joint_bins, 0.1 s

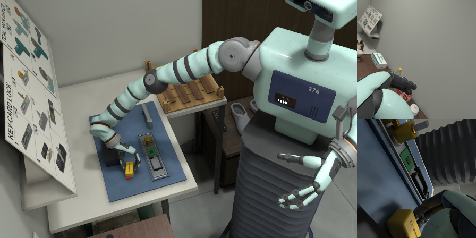R joints 29 62 -70 31 -64 101 -37, 314 -518 36, 39 27 -88, -58 82 0, 25, tips 13 18 104, 18 56 105, 4 56 105. L joints 82 71 -44 120 -133 73 -66, 482 94 619, 33 -87 -37, -89 -42 19, 81, tips 13 10 103, 18 -89 104, 3 -89 105. Torso joints 388. Base. Camera 965 190 1261, -57 -41 -72, -56 83 -3

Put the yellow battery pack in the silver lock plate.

127 128 129 128 129 127 130 33 128 128 128 128 128 128 128 128 128 128 128 128 128 128 128 128 255 128 128 128 128 128 128 128 128 128 128 128 128 128
